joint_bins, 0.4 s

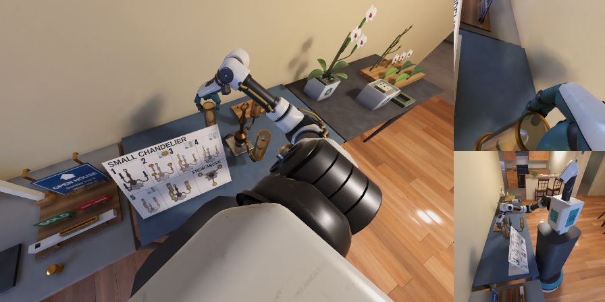R joints 14 53 114 69 -81 -15, 459 -354 1002, 0 0 -100, 80 60 0, 45, tips 15 16 125, 24 75 125, 6 76 125, -10 43 56, -22 41 51. Torso joints 385. Base. Head -44 57. Camera 49 -54 1473, 37 -37 -85, -70 -72 1

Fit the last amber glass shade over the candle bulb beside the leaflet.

124 125 126 125 131 125 79 128 123 129 129 131 129 128 130 129 128 128 128 128 128 128 128 128 128 128 128 128
